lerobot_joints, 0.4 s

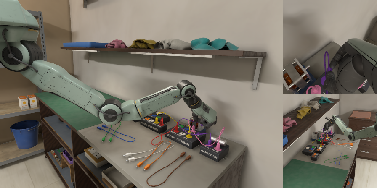R joints 36 50 64 10 -76 40, 777 -409 106, 39 38 -84, 46 -87 -17, 0, tips 22 44 128, 24 70 131, 8 54 75, -13 52 67. Torso joints 501. Base. Camera -25 -810 468, 65 72 -25, 75 -66 3
{"j1.pos": 36.5, "j2.pos": 50.2, "j3.pos": 63.9, "j4.pos": 10.3, "j5.pos": -76.0, "j6.pos": 39.6, "grip.pos": 0, "thumb_x.pos": 21.6, "thumb_y.pos": 43.7, "thumb_z.pos": 127.7, "index_x.pos": 24.2, "index_y.pos": 69.7, "index_z.pos": 130.7, "middle_x.pos": 8.0, "middle_y.pos": 54.2, "middle_z.pos": 75.1, "ring_x.pos": -13.4, "ring_y.pos": 52.1, "ring_z.pos": 66.8, "t1.pos": 500.6, "forward.pos": 0.0, "left.pos": 0.0, "turn_left.pos": 0.0}

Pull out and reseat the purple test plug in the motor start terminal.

{"j1.pos": 35.7, "j2.pos": 50.7, "j3.pos": 57.4, "j4.pos": 10.1, "j5.pos": -73.2, "j6.pos": 50.2, "grip.pos": 0, "thumb_x.pos": 23.8, "thumb_y.pos": 56.2, "thumb_z.pos": 121.3, "index_x.pos": 26.4, "index_y.pos": 57.2, "index_z.pos": 123.3, "middle_x.pos": 8.0, "middle_y.pos": 54.2, "middle_z.pos": 75.0, "ring_x.pos": -13.4, "ring_y.pos": 51.8, "ring_z.pos": 67.2, "t1.pos": 500.7, "forward.pos": 0.0, "left.pos": 0.0, "turn_left.pos": 0.0}
